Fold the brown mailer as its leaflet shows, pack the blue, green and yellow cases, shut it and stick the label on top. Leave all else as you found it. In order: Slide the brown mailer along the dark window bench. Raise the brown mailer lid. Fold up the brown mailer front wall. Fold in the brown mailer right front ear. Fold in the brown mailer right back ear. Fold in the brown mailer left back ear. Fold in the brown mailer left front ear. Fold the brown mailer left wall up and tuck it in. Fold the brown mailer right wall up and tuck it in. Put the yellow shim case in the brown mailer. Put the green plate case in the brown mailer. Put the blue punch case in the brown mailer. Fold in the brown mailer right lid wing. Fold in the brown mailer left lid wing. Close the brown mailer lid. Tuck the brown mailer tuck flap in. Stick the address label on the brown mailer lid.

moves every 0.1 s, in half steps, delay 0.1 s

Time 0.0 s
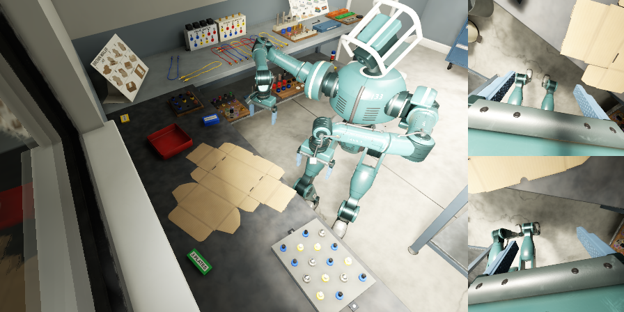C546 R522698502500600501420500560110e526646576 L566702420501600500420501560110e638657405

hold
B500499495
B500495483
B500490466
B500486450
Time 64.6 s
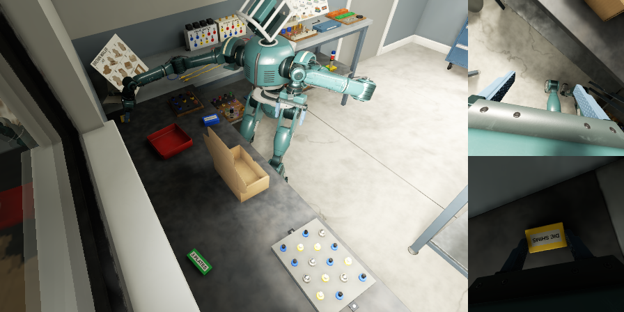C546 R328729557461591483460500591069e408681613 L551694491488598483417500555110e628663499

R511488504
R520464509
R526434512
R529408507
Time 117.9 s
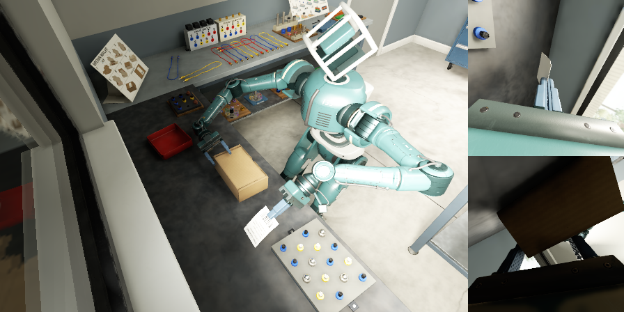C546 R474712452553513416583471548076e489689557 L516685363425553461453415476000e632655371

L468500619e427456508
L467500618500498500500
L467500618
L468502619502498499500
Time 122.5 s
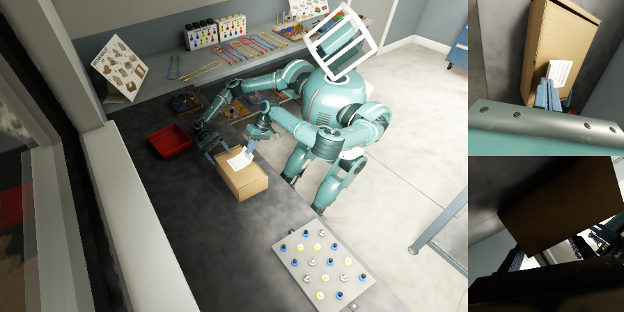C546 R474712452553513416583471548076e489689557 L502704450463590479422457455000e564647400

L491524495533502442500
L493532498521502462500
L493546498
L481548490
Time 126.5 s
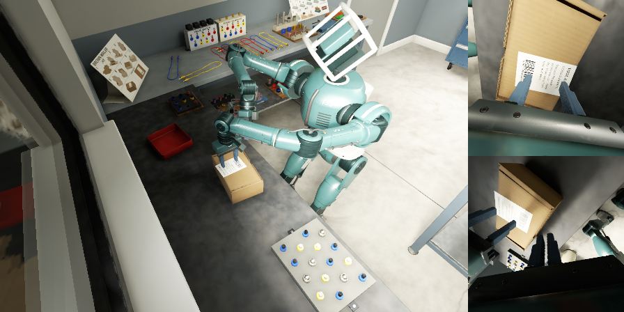C546 R502698466491589455529546584002e493647566 L482706439500600500415500448052e552656413

R512538474511470564500
R507538474511470564500e501472416
R504538473510470562500e504478411
R503538472508470563500
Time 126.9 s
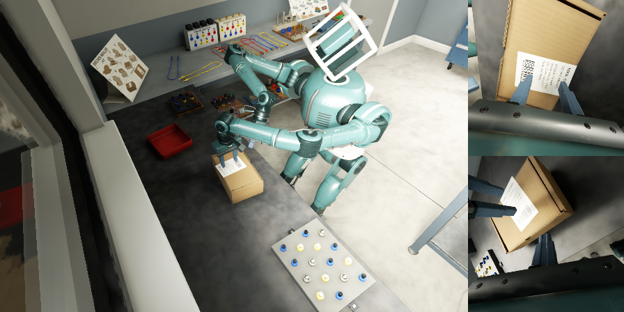C546 R505706461461581457489543590000e492641550 L482706439500600500414500448050e552657414

R503540472510470562500
R503538472510470562500
R503538472508470563500 L500502500
R503538472508470563500 L500514500
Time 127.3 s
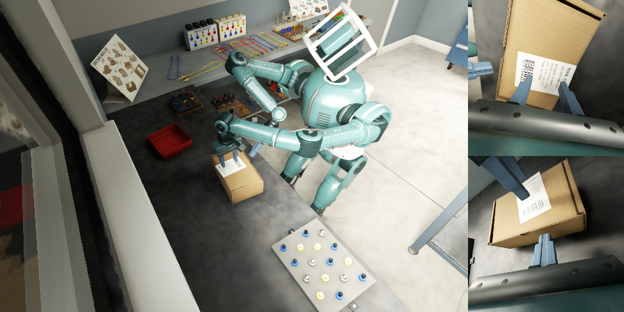C546 R505714455438561451455523586000e494640530 L482706439500600500414500448050e552656414

R501536473508472560500 L500528500
R495526478506484539500 L502528499
R490516485 L500520500
hold
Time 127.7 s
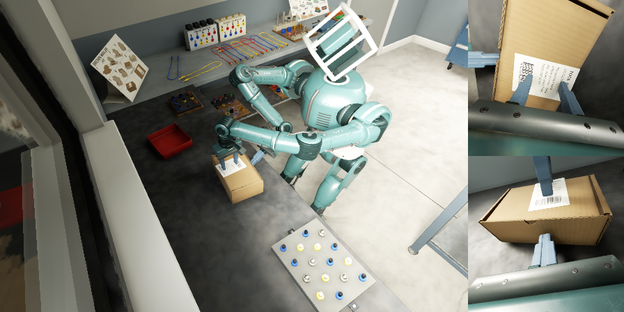C546 R505720450428540443438500578000e498646511 L482710438500600500414500448050e552658413

R496504498 L500504500
R497502500 L500502500
hold
hold
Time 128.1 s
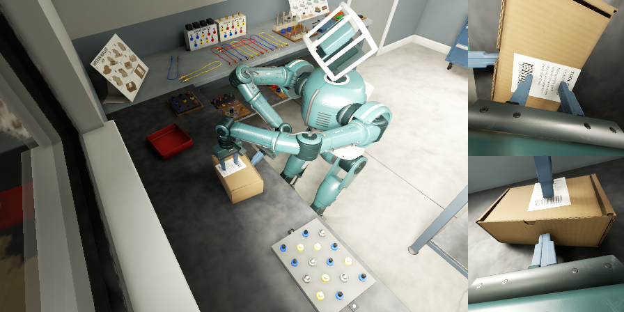C546 R504721449428540443438500578000e498647510 L482711439500600500414500448050e552659413

L500506500
L501510502
L505510503500504500500
L509510505502508499500
L514510507500510497500
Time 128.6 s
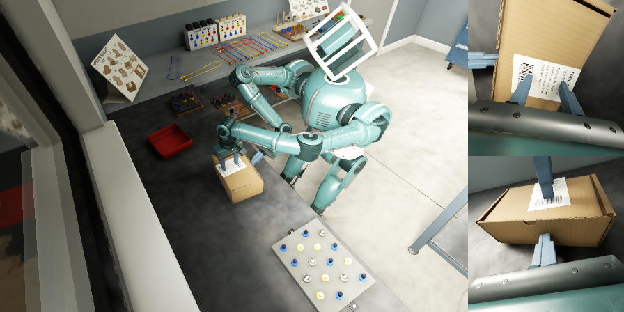C546 R504721449428541443438500578000e498647510 L482711439498600499414498449050e553659412

L515510509502510496500
L515510511502510496500
L515510511502510496500
L516508513502512496500
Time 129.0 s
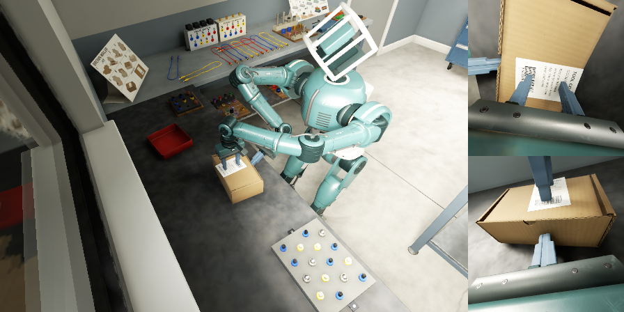C546 R504721449428540443438500578000e498647510 L484711439498600499411497455051e554659410

L516508513503510495500
L512508511503508495500
hold
hold
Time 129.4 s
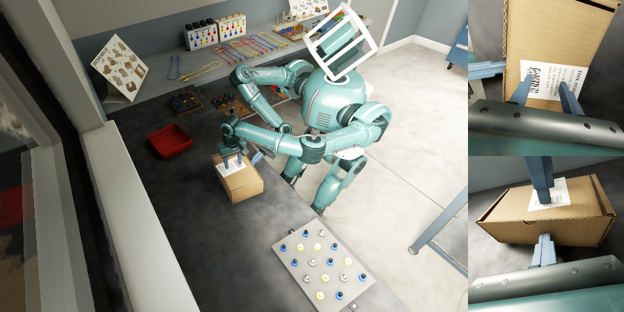C546 R504721449428541443438500578000e498647510 L486711440498600500409498459050e555659409

L505514506
L505518506
L508518506
L512518508
L516518510
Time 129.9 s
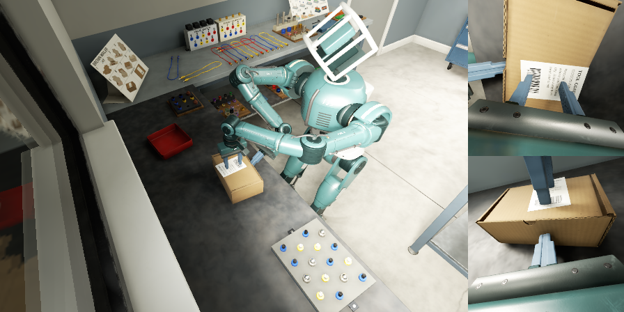C546 R504721449428541443438500578000e498647510 L486711440497600499409497459051e555659408

L520518512
L521518513
L520516512
hold
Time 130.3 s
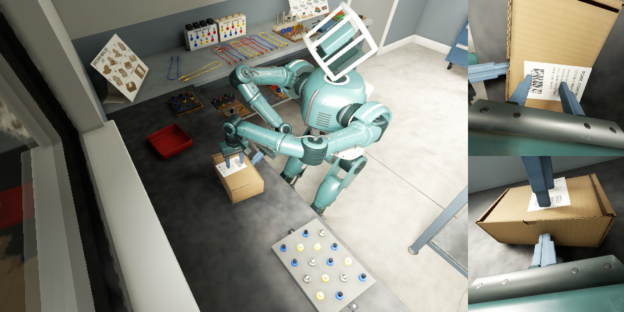C546 R504721449428541443438500578000e498647510 L488711441497600499409497459051e556658407

L514516507
hold
hold
L501498502
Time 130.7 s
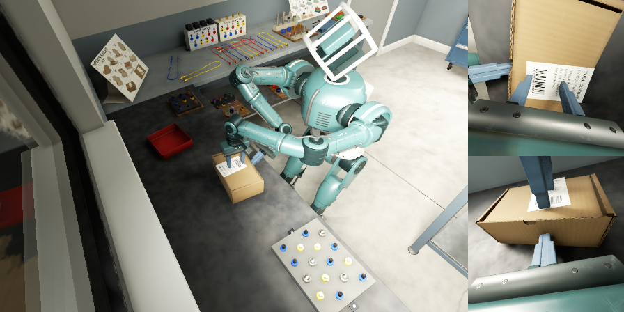C546 R504721449428541443438500578000e498647510 L489712442497600499409497460051e556658406

L491482495
R497500500500498500500 L465478480
L449490469500500497500
R499500498500500500500 L461510475
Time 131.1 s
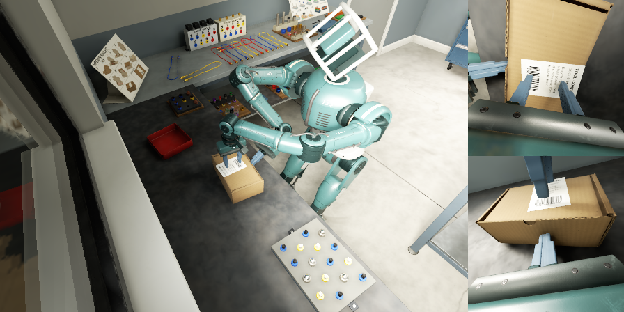C546 R504721450429541443437500578000e498646510 L484709439500600500408500460050e554658409

L484522490
L497522497
L500516500
R499502498
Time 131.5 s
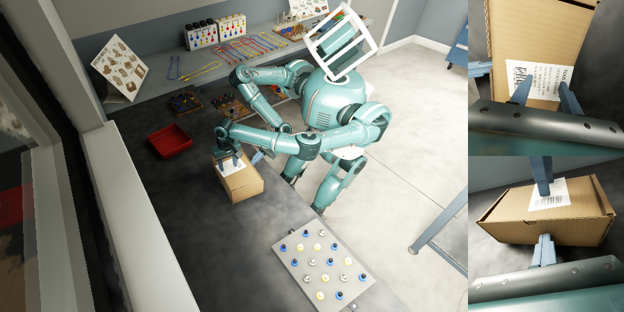C546 R504721449428540443438500578000e498646510 L481711437499600500408499460050e552660413

hold
hold
hold
R512472524506496492500e503458532 L502476499
R521444550516494484514 L505438496500500497506
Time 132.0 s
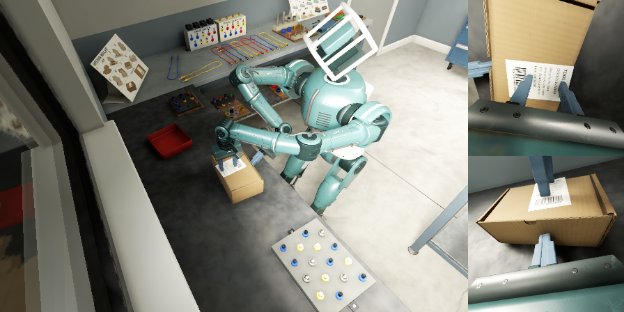C546 R504721449429540443438500578000e498646510 L481711437499600500408499460049e552660413

R508428566523490478500 L515410490
R487430570527488473531 L532412479500500500510
R473432568528488472500 L546428465
R472432567527488470531e533456682 L557438456500500500507
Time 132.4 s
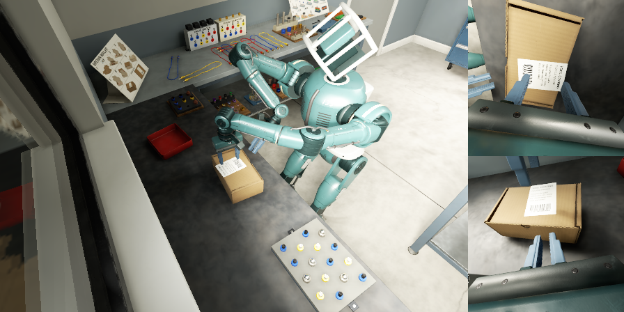C546 R505708462439558446433498574019e499629534 L484696435499600500408499460063e555652411

R472432564527488470500e526500667 L562442452
R473436561526488471500e522520634 L557448456
R483460540518490480500 L535468474
L514488489
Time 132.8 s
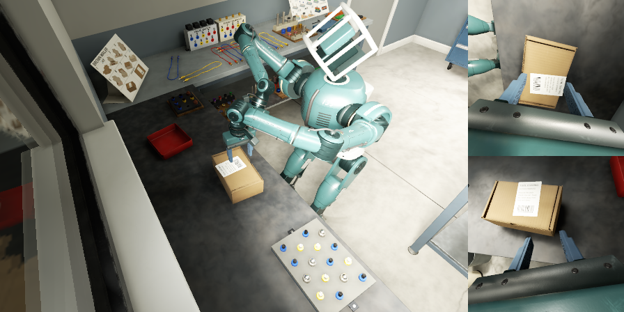C546 R499694475458579455426500568050e505626569 L496684425499600500408499460070e565646400

hold
hold
hold
hold
